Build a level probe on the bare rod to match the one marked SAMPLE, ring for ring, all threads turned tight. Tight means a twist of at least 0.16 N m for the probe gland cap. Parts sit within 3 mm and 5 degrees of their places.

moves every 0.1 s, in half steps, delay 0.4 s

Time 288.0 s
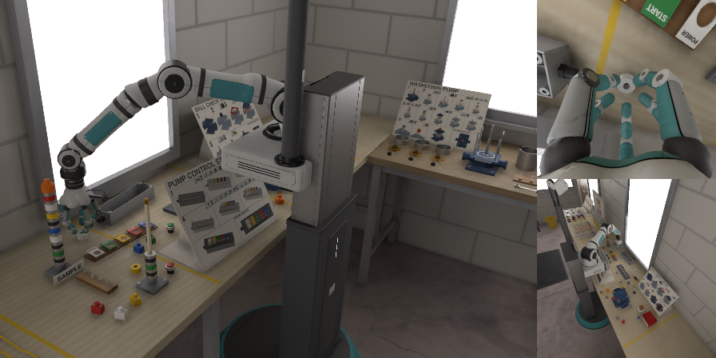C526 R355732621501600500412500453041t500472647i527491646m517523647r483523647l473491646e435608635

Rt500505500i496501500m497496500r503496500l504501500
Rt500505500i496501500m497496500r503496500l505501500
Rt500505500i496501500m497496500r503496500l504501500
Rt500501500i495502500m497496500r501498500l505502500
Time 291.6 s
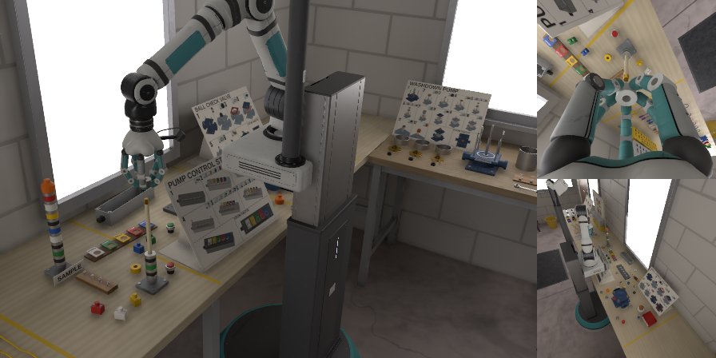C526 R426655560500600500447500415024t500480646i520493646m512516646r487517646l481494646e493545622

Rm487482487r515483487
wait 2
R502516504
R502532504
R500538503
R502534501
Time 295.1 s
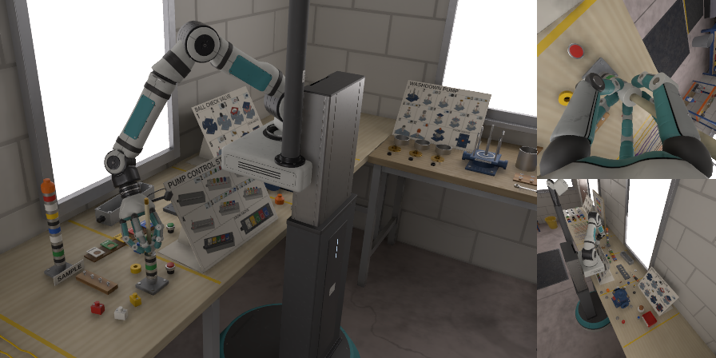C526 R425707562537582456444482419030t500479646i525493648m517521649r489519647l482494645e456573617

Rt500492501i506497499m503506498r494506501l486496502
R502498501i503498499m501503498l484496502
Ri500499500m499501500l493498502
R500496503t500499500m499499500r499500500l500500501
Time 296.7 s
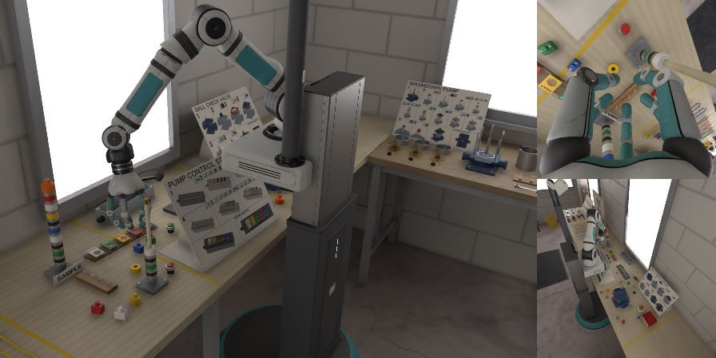C526 R408695581513598484439495421042t500471646i528491647m518524646r483524646l472491646e466560623

R485494605504520501500
R489502608502520501500
R495510610500520500500
R501512610500522500500
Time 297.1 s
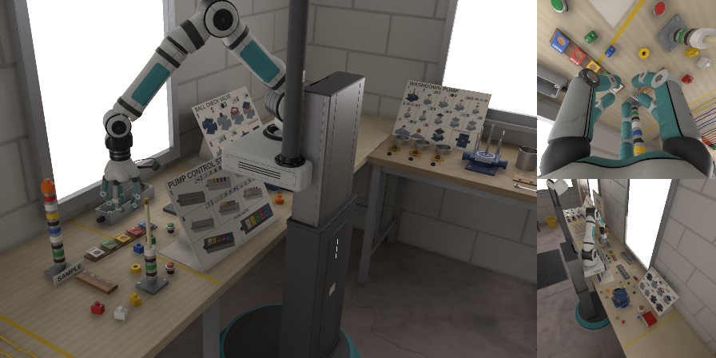C526 R401690597500600499430499429039t500473646i526492646m516522646r484522646l474491646e469556628

R507518609502522501500
R511520607502520501500
R512522608501520498500
R512524608501520498500
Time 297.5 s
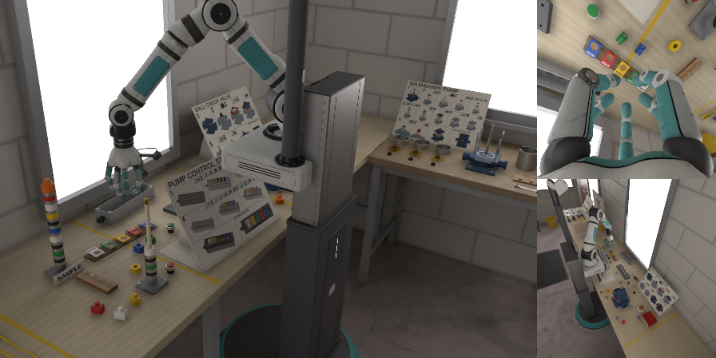C526 R398691620500600499420500441041t500472646i527491646m517523647r483523647l473491647e468555638

R511524607502518501500
R511522607502514501500
R511524607
R508526607502502501500
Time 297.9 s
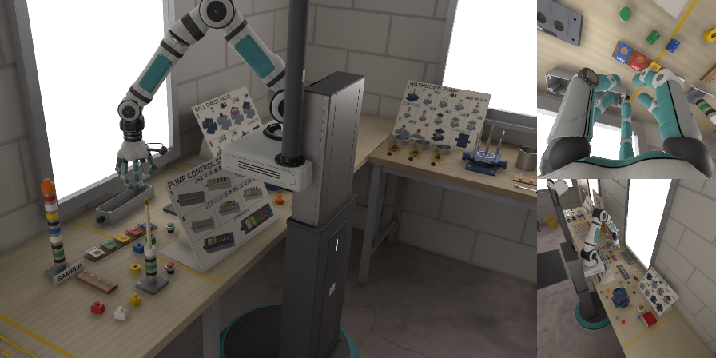C526 R400696644501600499411500454041t500472646i527491646m517523647r483523647l473491647e465556648

R506526606
R506526606
R505524608
R507522609
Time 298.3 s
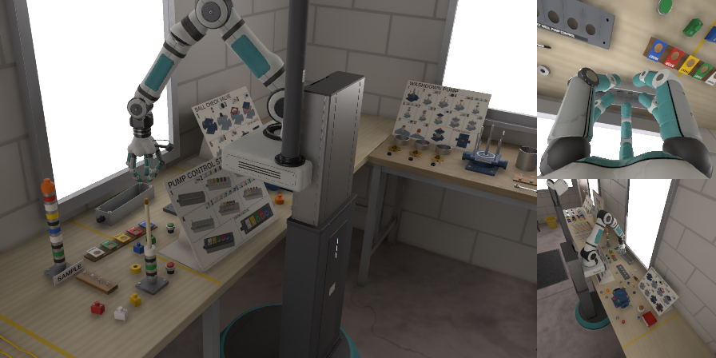C526 R402702668500600499408500462041t500472646i527491646m517523647r483523647l473491647e463559660

R508522607
R508522607
R508522607
R508520605
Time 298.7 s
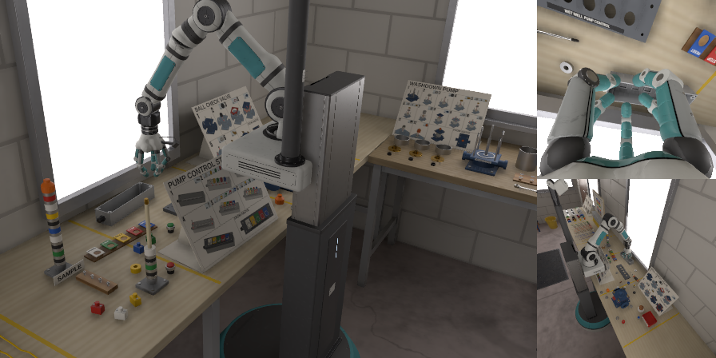C526 R402707691500600499408500462041t500472646i527491646m517523647r483523647l473491647e461564672

R507516589
R506512568
R505506536
hold
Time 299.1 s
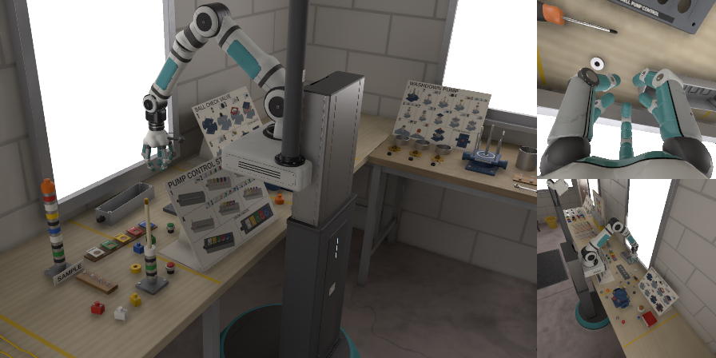C526 R404713715500600499408500462041t500472646i527491646m517523647r483523647l473491647e460572685

hold
hold
hold
hold
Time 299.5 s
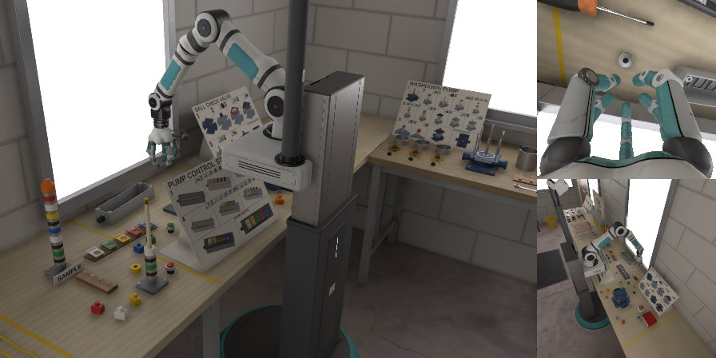C526 R404715727500600499408500462041t500472646i527491646m517523647r483523647l473491647e460575690

hold
R501498498
hold
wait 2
R511516499
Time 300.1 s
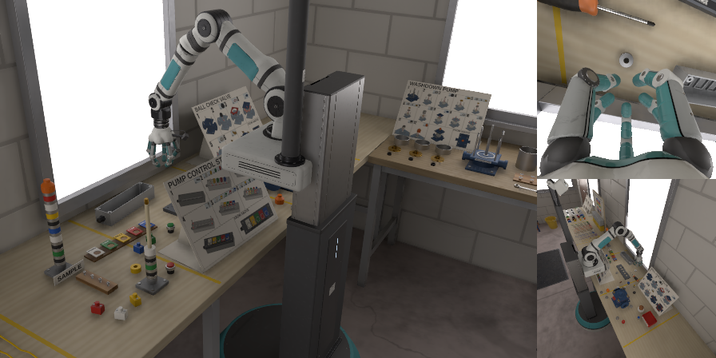C526 R404715726500600500408500462041t500472646i527491646m517523647r483523647l473491647e460575690

R521534496
R526552495
R528560496
R522562497
R512556497
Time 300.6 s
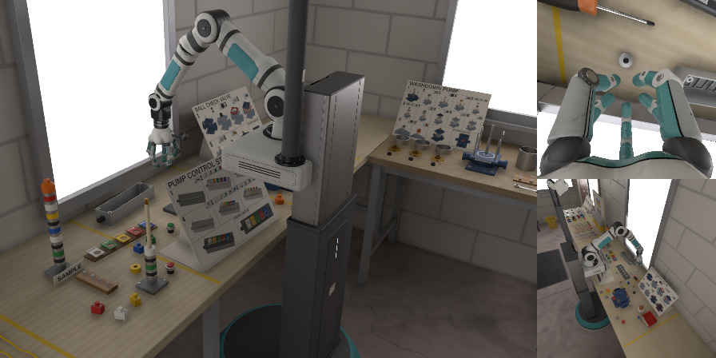C526 R405718726500600500408500462041t500472646i527491646m517523647r483523647l473491647e459577691

R507544498
R503534500t500501500i499500500m499498500r501499500l502501500
R503520500t500504500i496501500m497496500r503496500l505502500
R503510500
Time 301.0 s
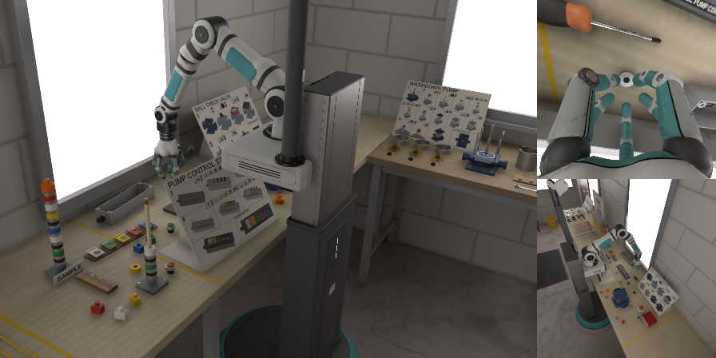C526 R410731725500600500408500462041t500472646i527491646m517523647r483523647l473491647e456584694

Rt500504500i496501500m496496500r503496500l505502500
Rt500504500i496501500m496496500r503496500l505502500
Rt500504500i496501500m497496500r503496500l505501500
Rt500505500i496502500m497496500r503496500l505501500
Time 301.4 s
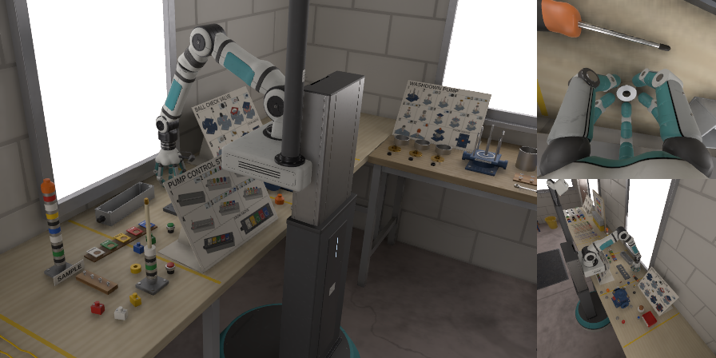C526 R410737725500600500408500462036t500474646i525492646m516521647r485521647l476492647e455588695

R503500500t500499500i498501500m499500500r500500499l501500500
R502482497t500506497i492503496m494492495r505492495l509503495
R503458490t500512493i484505491m489485490r511485490l517506490
R505432468501496498500t500517491i479507487m486481486r514481487l522508486
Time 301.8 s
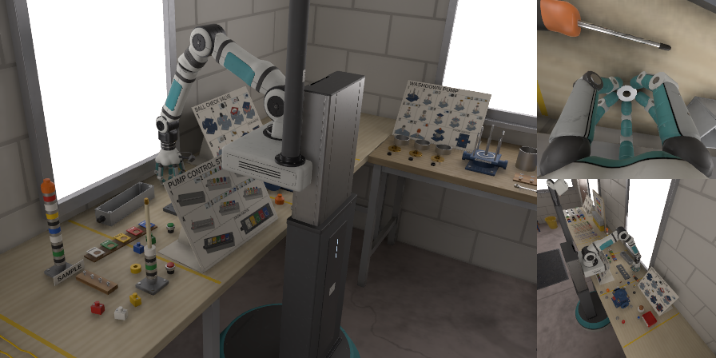C526 R410737725499600500408499462029t500477647i522493647m513518647r487518647l480493647e455588695

R508422441501492498500
R509424423500492500500l521507487
R509430416498490499500r512482488
R508434415498488499500
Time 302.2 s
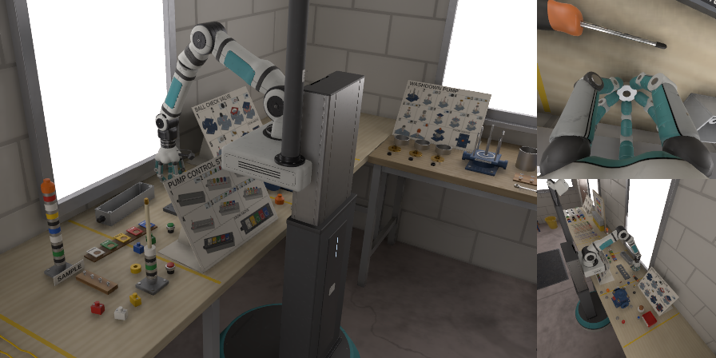C526 R410731724500600500408500461026t500478646i520493646m512516646r488517646l481494646e457581691

R507434412498488499500
R507434412498490499500
R509434413498490499500
R510436412500488500500r511481488
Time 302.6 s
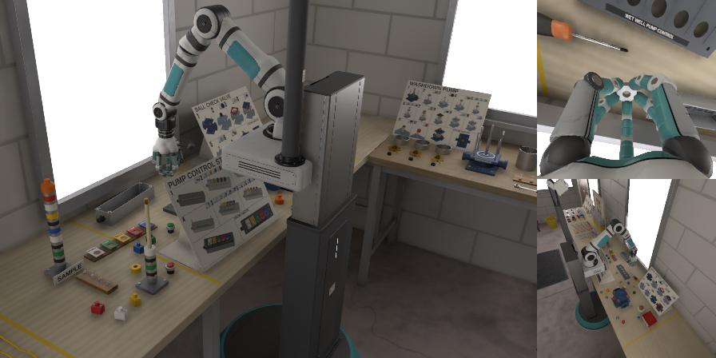C526 R412716707500600500411501455025t500479646i519493646m512516646r489517646l481494646e462566679

R510438412499488502500
R509438411497488500500
R509440411498490499500
R510442409498490499500
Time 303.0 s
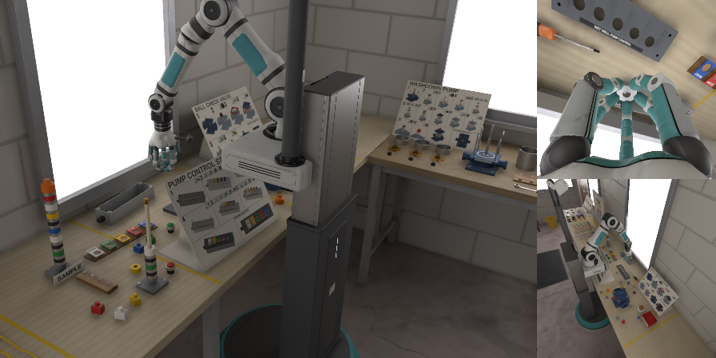C526 R413701687501600501415501448025t500479646i519493646m512516646r489517646l481494646e470554666

R510444406498488499500m488481488r511481488
R509448403498488499500
R509452403497490500500
R510456402497490500500
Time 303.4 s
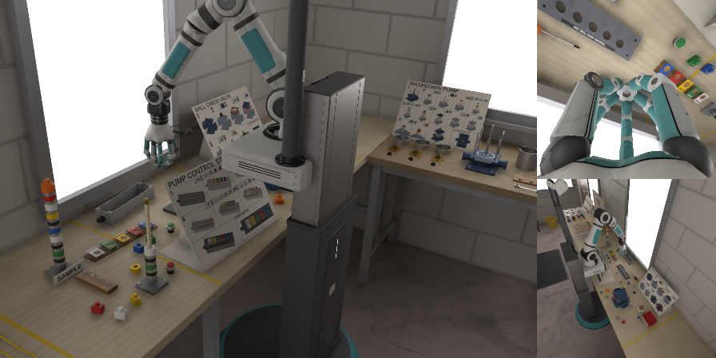C526 R415689667500600501420501441025t500479646i519493646m512516646r488517646l481494646e480546655

R509460401500488500500
R508462398500488500500
R508462398498490499500
R510464399497490500500
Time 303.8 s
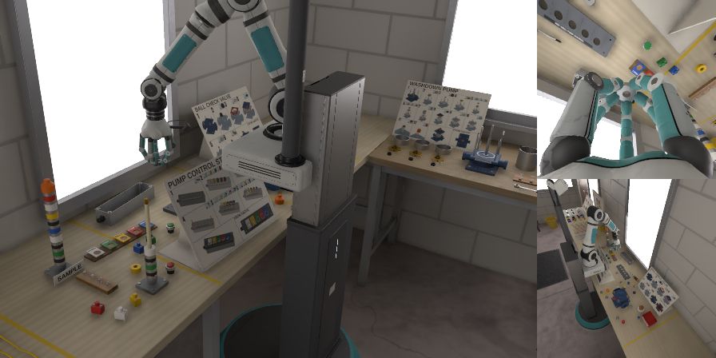C526 R416678646500600500425501434025t500479646i519493646m512516646r488517646l481494646e489542647

R508466398497488500500
R511466397498488499500
R510468396498490499500
R511472397497490500500
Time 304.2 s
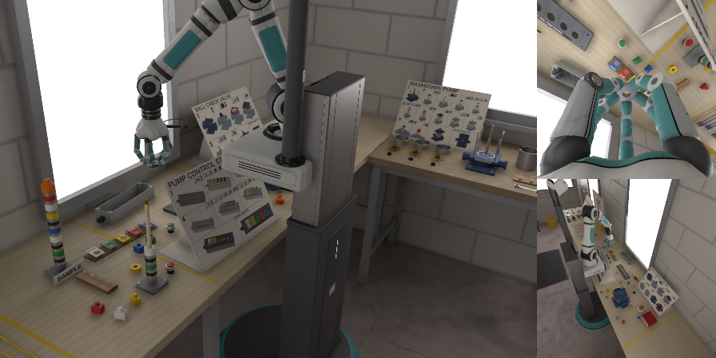C526 R418670624501600501431501428025t500479646i519493646m512516646r488517646l481494646e493541641

R514474397497488500500
R515476395498488499500i481508488m489481487r510481488l522507486
R515478395500490500500
R515480395499490502500
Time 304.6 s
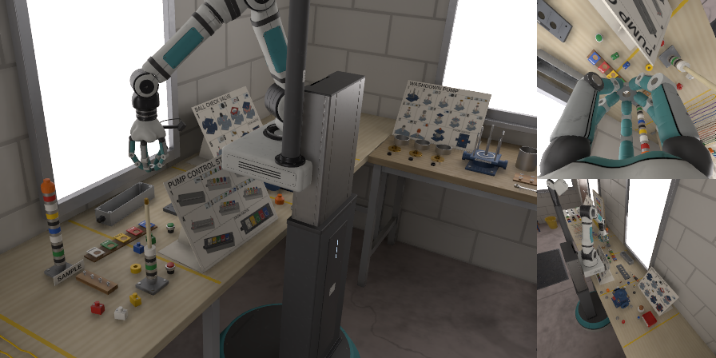C526 R420663601501600501437501422025t500479646i519493646m512516646r488517646l481494646e494541635

R517480399497490500500
R515482415498492499500
R512486436
R506494466
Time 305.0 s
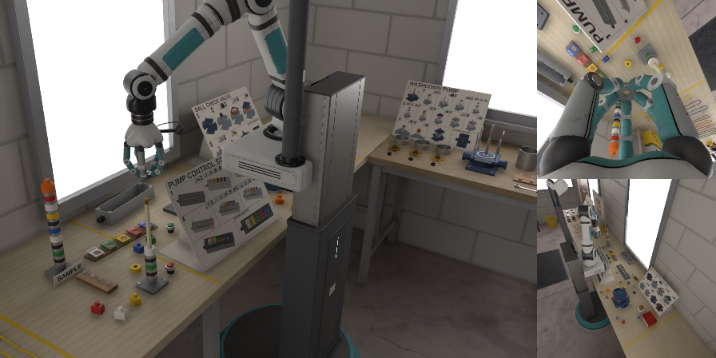C526 R422658578500600501444501417025t500479646i519493646m512516646r488516646l482494646e493543627

R503496492
hold
R500498503
R502502501
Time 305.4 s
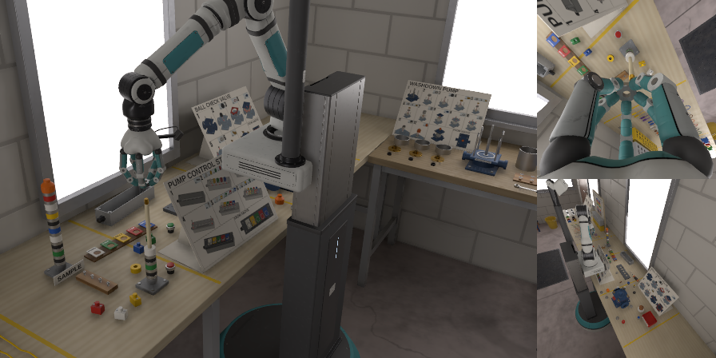C526 R425655560501600501448501415025t500479646i519493646m512516646r488516646l482494646e492546621

R503518502499500502500
R505532504
R504536505499500502500
R502534504
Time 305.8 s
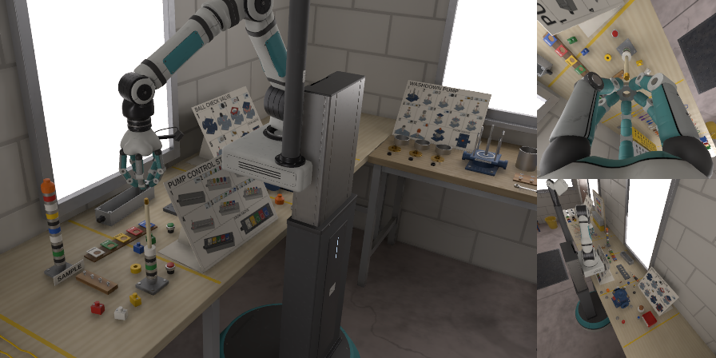C526 R425655560501600500447501415025t500479646i519493646m512516646r488516646l482494646e492546621

R502524501
R502518501
R503514502
R503510502
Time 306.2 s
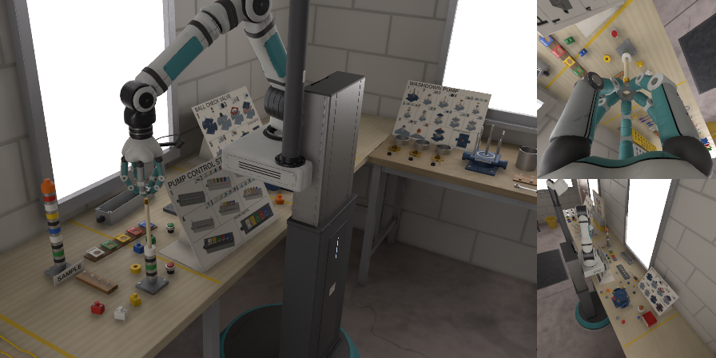C526 R426662560500600500447500415025t500479646i519493646m512516646r488516646l482494646e490547620

R502504501
hold
hold
hold
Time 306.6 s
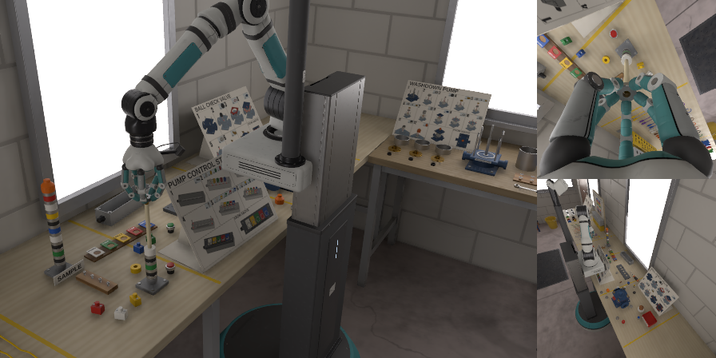C526 R426666560500600500447500415025t500479646i519493646m512516646r488516646l482494646e489548619

hold
R500498503
R502498504
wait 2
R499516504492500494500t500514492i483507490m490482488r509483490l520507487
R498536506484502488500t500512494i486506493m492485491r507486493l517506490
R497544508479504481500t500511495i489506494m494487493r506488494l515505492
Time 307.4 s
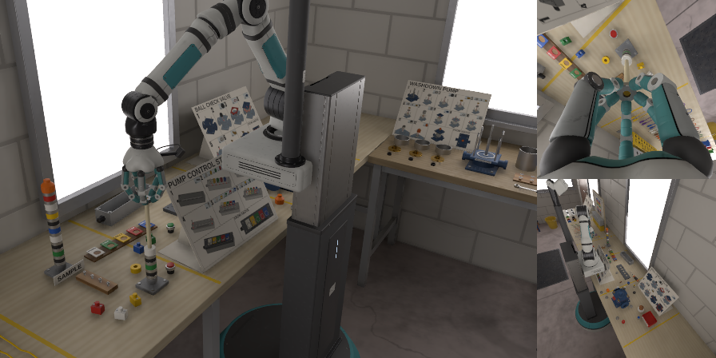C526 R426667560500600500447500415025t500479646i519493646m512516646r488516646l482494646e489548619

R495542509476506479500t500509496i490505495m494488493r505489495l513504493
R495542509473508479500i490505495m494489494r504489495l512504494
R497544510473508479500t500508496i490505495r503491496l510502495
R495546509472508481500t500507497i490506495m491490494r505495497l509499497
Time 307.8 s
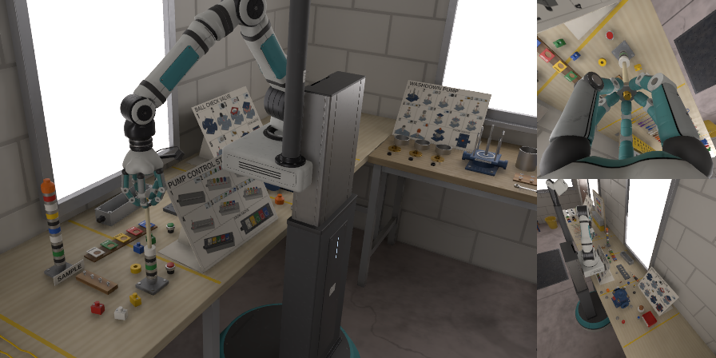C526 R426672561506600492447497416025t500479646i520493646m512516646r488517646l482494646e484550619

R495548509472508481500t500505497m490491493r506497497l507498497
R495548509472508481500t500505498r506498498l506497498
R497550508473510482500i489506494m487491493
R498558506481512488500t500504498r504499499l504497499
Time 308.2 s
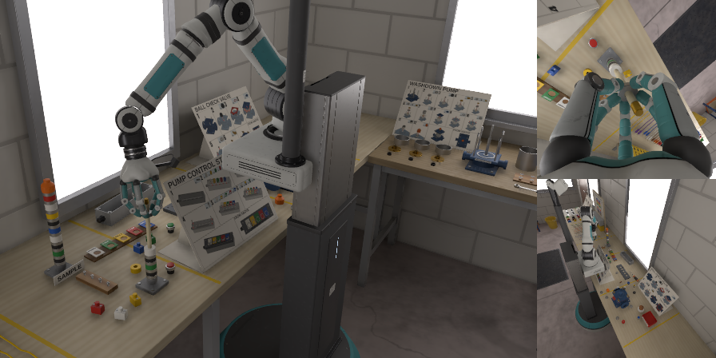C526 R425680561520594473441489420025t500480645i522492647m517517647r487513646l484497644e475554620

R501564506489512494500r504499499l503498500
R501560506496512499500
R501552506500510500500t500503499i490503495m491491495r504500499l501501500
R499532504500506500500t500501500i496500499m498496499r502500500
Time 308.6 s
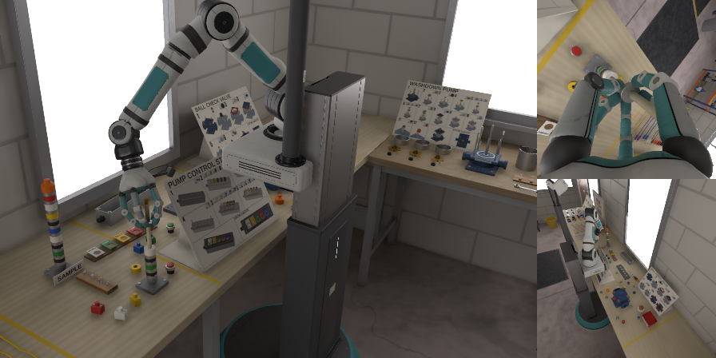C526 R425690562530583454434483427026t500480645i525492648m518518648r489514645l485495644e465562621

R499514504t500499500i500499500m501499500r500501500l500501499
Ri500499500m501500500l499500499
R499500504t500499499i500499499
Rt500498500i501499500m501501500r499501500l498500500
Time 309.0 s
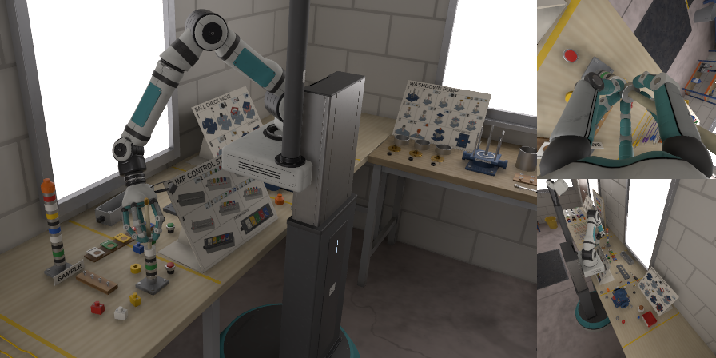C526 R425702562528582449429482432026t500481645i526494648m516520648r488514645l485493645e460567620

R502498501t500495501i502499500m501503499r497505501l494499501
Rt500492502i504498500m501505499r495509501l489498502
Rt500492501i503498499m501505499r495509501l489497502
Rm500503499l491498502
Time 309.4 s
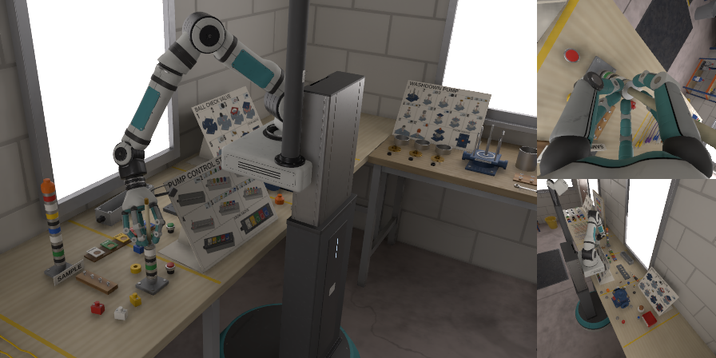C526 R424703563527582449428482433028t500479645i526493648m518520648r488514645l485493644e460568620

Rt500497500l495499501
R498494509503500502500
R488488521509500505500
R481478538517500511500l499500500
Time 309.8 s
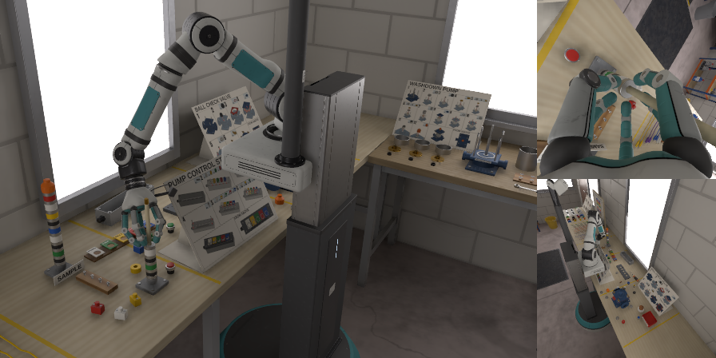C526 R424703563527582449428482433042t500471646i529491647m519524647r483523646l474491646e460568620

R474468553525500514500
R469464562532504515500
R468464564533508513500
R468466564533510513500i499500500m499499500l501500500
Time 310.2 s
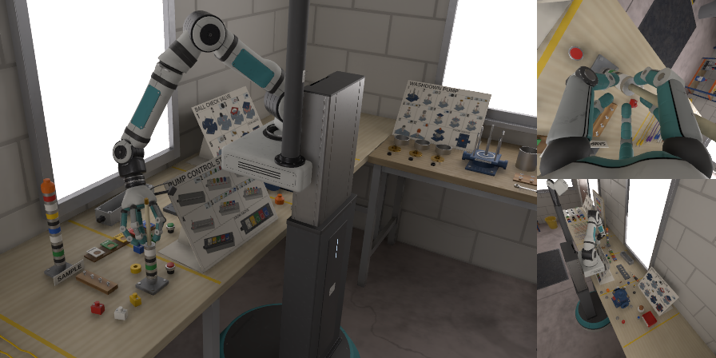C526 R422701566525585453429483432045t500469646i530491647m518525647r482524647l471490647e462565622

R468466564535512514500t500503499i494502498m496495498r503496498l505502498
R473468565533512516500t500501500i498501500m499499500r501499500l501501500
R476470567532512517500t500501500i498501499m499498499r501498499l502501499
R481476577526514512500t500504499i495502498m497496498r503496498l505502498
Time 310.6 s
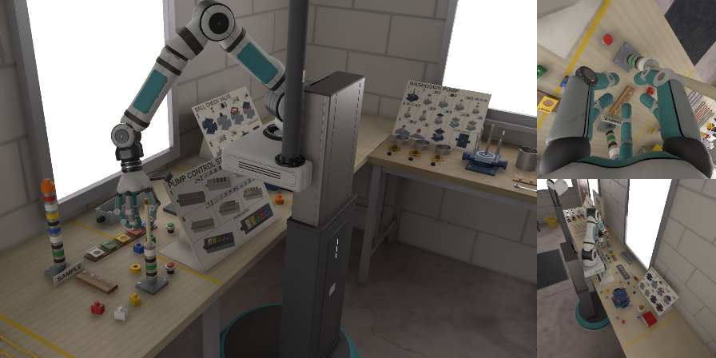C526 R415694580515595472427491432045t500469646i530490647m518525647r482524647l471490647e468558625

R487482589515514507500t500499500i499500500m500500501r500501500l500499500
R497490599508514503500t500502499i496501499m498497499r502497499l503501499
R508498605504516501500t500499501i503499502m502503502r498502502l497499502
R518506605503516500500m501502501
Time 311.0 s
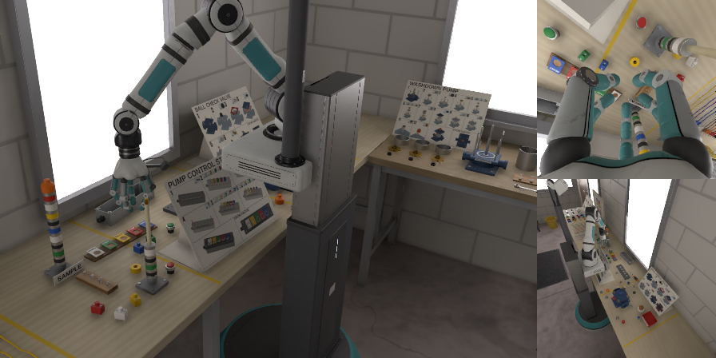C526 R408688594502600494422498437040t500471646i527492646m516522646r484522646l473492646e473553628

R526514604502516501500i503499501
R533522601500516500500
R538526598501516498500
R542528596503516500500
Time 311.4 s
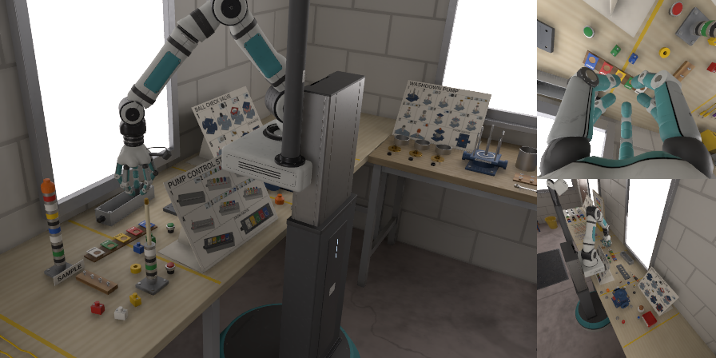C526 R408687616500600499415499447038t500472646i525492646m516521646r484521646l474492646e475550637

R543528594502516501500
R545528593500516500500
R545530593500518500500
R545530593503518500500
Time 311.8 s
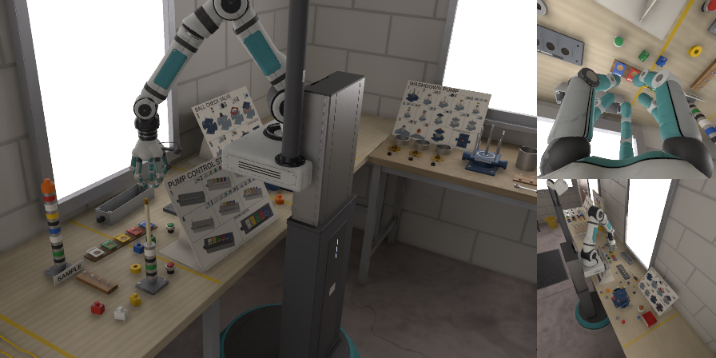C526 R415692638500600499410500457040t500471647i527491647m516523647r483523647l473491647e476548646

R546530594503516500500
R546530594500516500500
R546530594500516500500
R547530592503516500500
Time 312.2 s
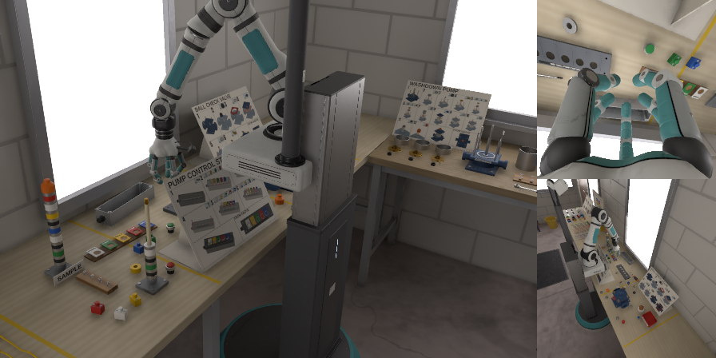C526 R424699658500600499405499470040t500471647i527491647m516523647r483523647l473491647e475549655

R547528592503516500500
R547530592500516500500
R545530593502516501500
R547530592503516500500
